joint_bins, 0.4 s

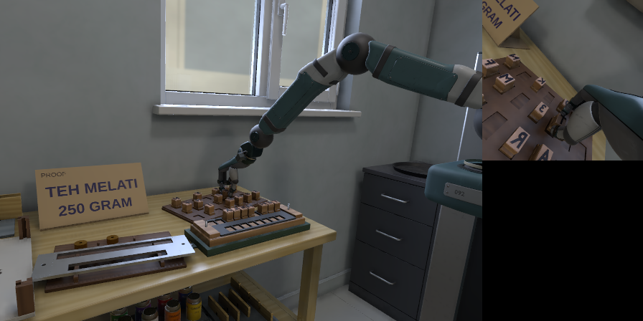R joints 73 61 77 6 5, 282 -661 40, 5 1 -100, 23 -97 0, 7, tips 15 32 124, 15 64 125, 6 44 70. Torso joints 626. Base. Camera 844 211 365, -56 -80 -20, -82 57 5

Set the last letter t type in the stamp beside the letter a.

131 91 163 130 131 0 128 128 128 128 128 128 128 128 125 128 128 128 128
